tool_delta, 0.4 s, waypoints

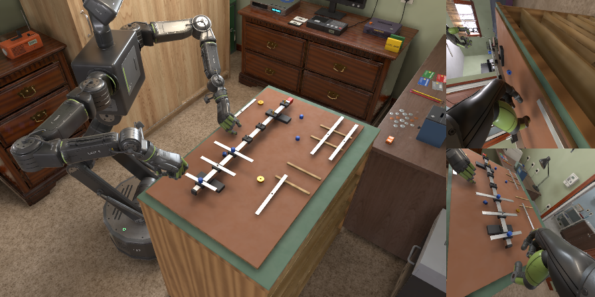R -197 913 805, 0 100 0, 99 0 13, 15, tips 18 26 107, 17 68 107, 6 43 74, -10 40 66, -21 39 60. L 34 1036 1189, 72 64 -27, 41 -8 91, 19, tips 15 -23 124, 15 -71 126, 6 -43 74, -10 -41 66, -22 -39 60. Base. Camera 1926, -2 70 72, 100 3 0

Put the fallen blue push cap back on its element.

R500500500500500500501t500500501i500500500m500500500r500500499l501500500 L481501485485503486499t500500500i500501500m500500500r500500499l500500500 B500500500
